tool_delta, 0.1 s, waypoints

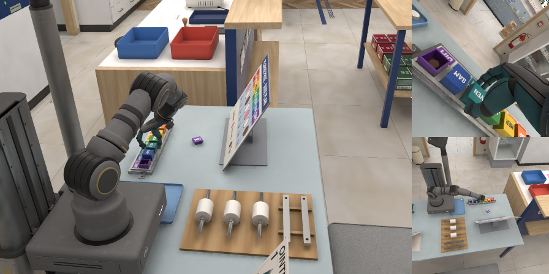R -236 801 1292, 0 100 0, -99 0 16, 43, tips 12 11 104, 18 67 105, 3 66 105. Base. Camera 1682, -3 51 86, 100 5 0

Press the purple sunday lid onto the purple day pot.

R499495485500501500508t500495500i500505500m501506500 B501500500
